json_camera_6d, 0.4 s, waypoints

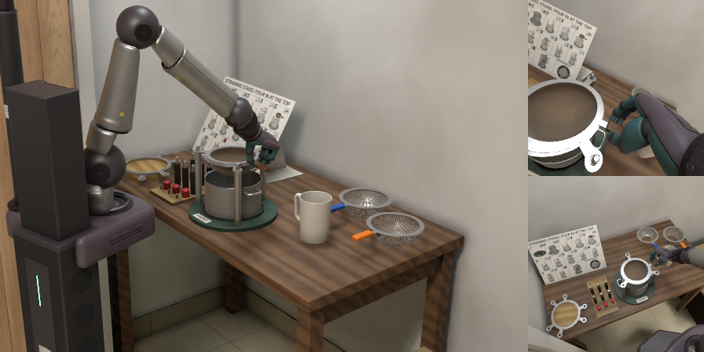R -20 -37 2133, -15 80 59, 77 -28 57, 16, tips 14 31 124, 23 62 125, 6 62 125, -10 42 56, -22 41 51. Base. Camera 937, 1 -93 -36
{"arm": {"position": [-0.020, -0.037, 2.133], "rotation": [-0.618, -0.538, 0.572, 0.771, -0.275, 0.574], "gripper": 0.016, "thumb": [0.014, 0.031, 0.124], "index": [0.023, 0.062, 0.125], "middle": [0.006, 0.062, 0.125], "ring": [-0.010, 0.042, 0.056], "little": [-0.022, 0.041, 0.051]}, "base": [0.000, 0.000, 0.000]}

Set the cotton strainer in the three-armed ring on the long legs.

{"arm": {"position": [-0.021, -0.037, 2.133], "rotation": [-0.618, -0.538, 0.573, 0.771, -0.275, 0.574], "gripper": 0.004, "thumb": [0.014, 0.030, 0.124], "index": [0.023, 0.063, 0.125], "middle": [0.006, 0.063, 0.125], "ring": [-0.010, 0.041, 0.056], "little": [-0.021, 0.041, 0.051]}, "base": [0.000, 0.000, 0.000]}
